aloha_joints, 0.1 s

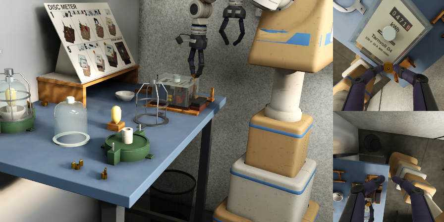R joints 125 24 -108 127 -69 23 -3, 303 -177 231, 0 0 -100, -96 -27 0, 15, tips 0 -16 146, 0 15 147. L joints 116 -8 -126 100 -47 19 -19, 340 52 126, 0 0 -100, 81 -58 0, 19, tips 0 18 145, 0 -18 146. Torso joints 565. Base. Camera -299 1265 413, 50 -81 -31, -84 -54 5
[2.031, -0.138, -2.204, 1.738, -0.824, 0.334, -0.336, 0.15, 0.000, 0.018, 0.145, 0.000, -0.018, 0.146, 2.179, 0.419, -1.880, 2.211, -1.200, 0.398, -0.060, 0.12, 0.000, -0.016, 0.146, 0.000, 0.015, 0.147, 0.565, 0.000, 0.000, 0.000]

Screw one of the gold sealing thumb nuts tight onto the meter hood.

[2.041, -0.142, -2.217, 1.742, -0.807, 0.338, -0.862, 0.03, 0.000, 0.008, 0.142, 0.000, -0.003, 0.141, 2.177, 0.419, -1.882, 2.211, -1.199, 0.395, -0.061, 0.12, 0.000, -0.017, 0.146, 0.000, 0.015, 0.147, 0.566, 0.000, 0.000, 0.000]
